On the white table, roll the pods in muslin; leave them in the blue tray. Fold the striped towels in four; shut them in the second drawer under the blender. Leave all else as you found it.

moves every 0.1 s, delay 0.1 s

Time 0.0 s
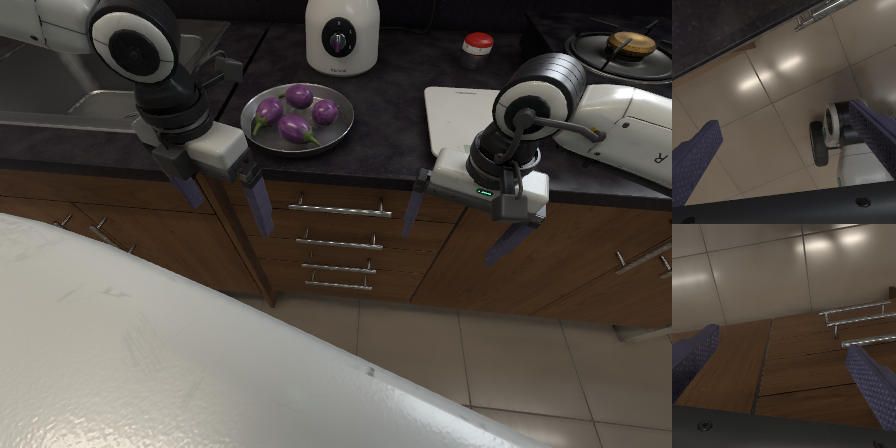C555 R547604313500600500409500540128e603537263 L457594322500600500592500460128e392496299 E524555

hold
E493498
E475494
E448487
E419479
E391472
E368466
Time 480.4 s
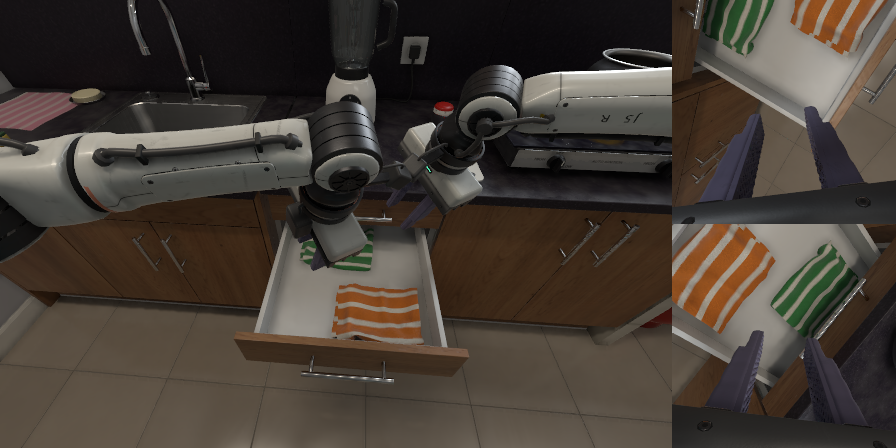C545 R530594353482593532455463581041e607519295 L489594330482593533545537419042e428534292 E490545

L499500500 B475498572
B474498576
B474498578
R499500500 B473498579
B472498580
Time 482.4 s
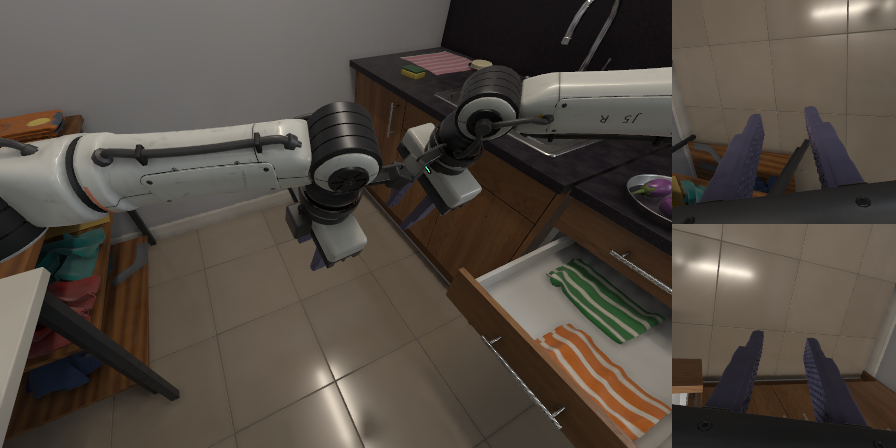C544 R531594353483593533455463581041e607519295 L489594330482593533545537419042e428534292 E490545

R500500500 L501500501 B498500508
R501500500 B500500504
B503500506
B505500513
B508500521
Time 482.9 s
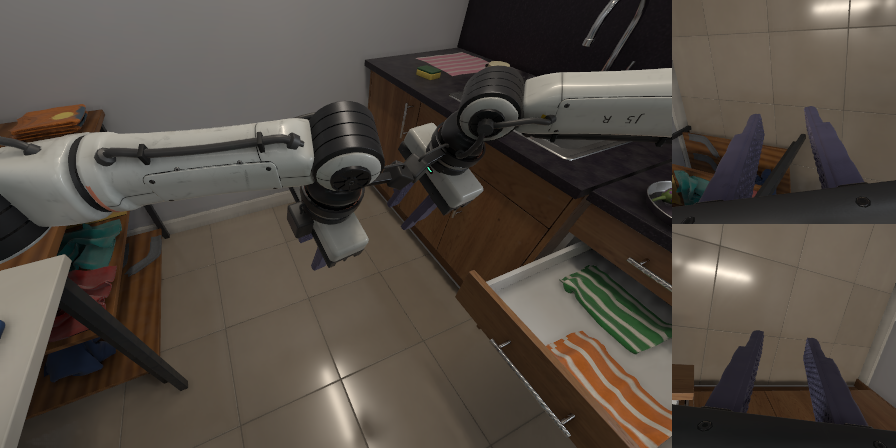C544 R531594353482593533455463581041e607519295 L489594330482593533545538419042e428534292 E490545

R499500500 L499500500 B511500528
B513500535
L499501500 B515501541
R499500500 B517501547
B519501552
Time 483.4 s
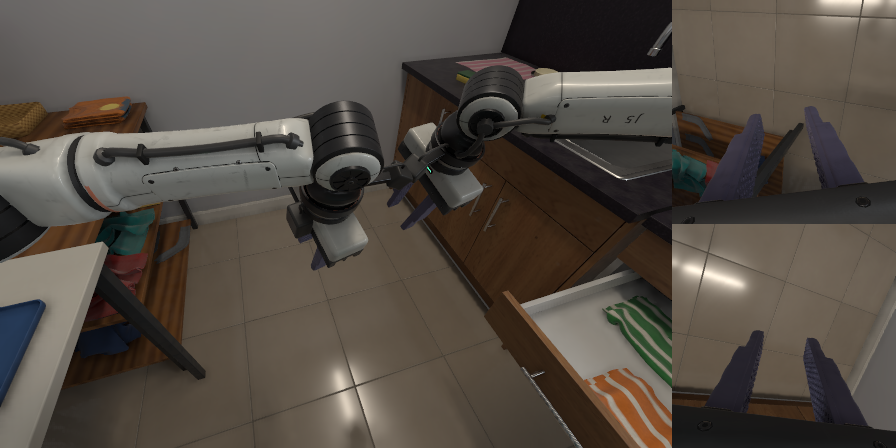C544 R531594353482593533455463581041e607519295 L489594330482593533545538419042e428534292 E490545

B522501557
B524501562
R499500501 L499500500 B525501567
B526502570
R499500500 B527502573
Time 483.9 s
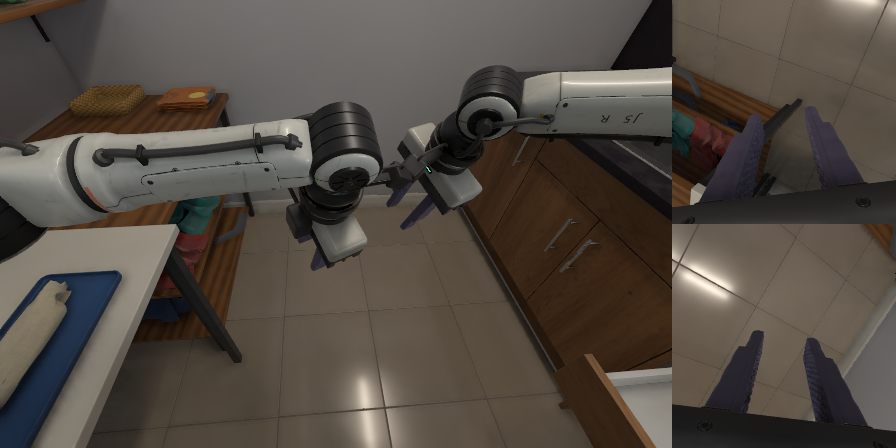C545 R530594353482593533455463581041e607519295 L489594330482593533545537419042e428534292 E490545

B528502576
B529502579
B530502580
B531502581
B531503582
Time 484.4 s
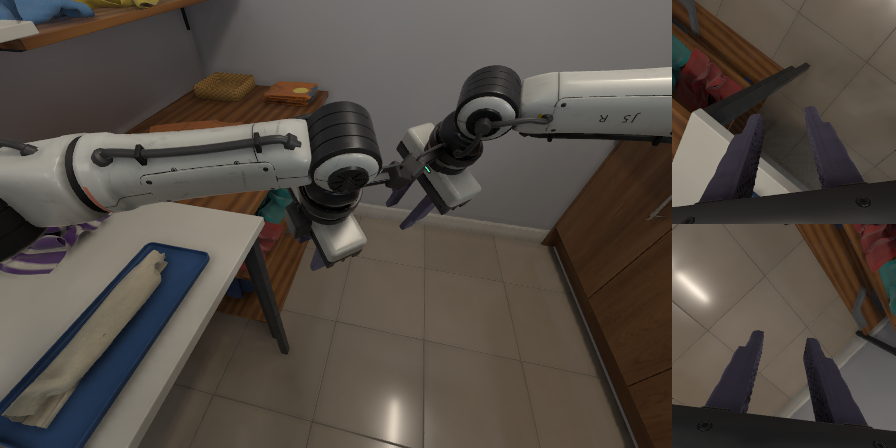C544 R530594353483593532455463581041e607519295 L489594330482593533545537419042e428534292 E490545

B531503581
L499500500 B530502580
B529502579
B529502578
B528502575
